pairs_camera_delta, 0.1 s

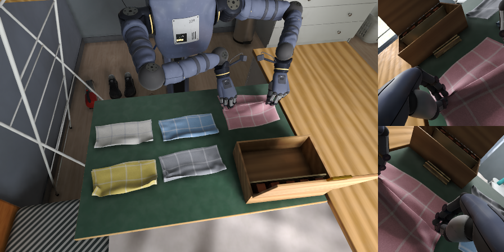R 187 -102 993, 10 57 81, 26 78 -58, 0, tips 15 46 123, 24 52 125, 6 52 125, -10 40 63, -21 39 57. L 372 -118 1005, -11 60 80, -1 -80 60, 0, tips 16 -44 122, 24 -57 125, 6 -56 124, -10 -43 56, -22 -42 51. Base. Camera 799, 0 -58 -82

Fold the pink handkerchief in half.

R: position x=+1 y=+0 z=+1 rotation rx=+0.5 ry=-0.1 rz=+0.1 grip=+28 thumb thumb_x=+0 thumb_y=-26 thumb_z=+2 index index_x=+0 index_y=+23 index_z=+1 middle middle_x=+0 middle_y=+19 middle_z=+1 ring ring_x=+0 ring_y=+0 ring_z=+2 little little_x=+0 little_y=+0 little_z=+2 | L: position x=+0 y=+0 z=+0 thumb thumb_x=+0 thumb_y=-3 thumb_z=-1 index index_x=+0 index_y=+2 index_z=+0 middle middle_x=+0 middle_y=+2 middle_z=+0 ring ring_x=+0 ring_y=+0 ring_z=+0 little little_x=+0 little_y=+0 little_z=+0 | base forward=+0 left=+0 turn_left=+0.0
